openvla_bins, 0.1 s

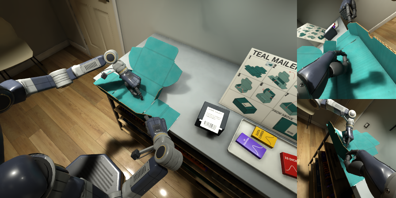R 14 139 699, -4 30 95, -23 -93 28, 0, tips 33 78 95, 29 108 122, 6 40 64, -10 37 59, -22 37 55. L -81 -33 874, 11 63 77, -83 -37 42, 0, tips 33 -78 94, 29 -109 121, 6 -40 64, -10 -38 58, -22 -37 55. Base. Camera 1505, -3 -59 -80

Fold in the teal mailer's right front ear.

127 116 134 125 123 119 0 128 128 128 128 128 128 128 128 128 128 128 128 128 128 128 128 128 128 128 128 128 0 128 128 128 128 128 128 128 128 128 128 128 128 128 128 128 128 128 128
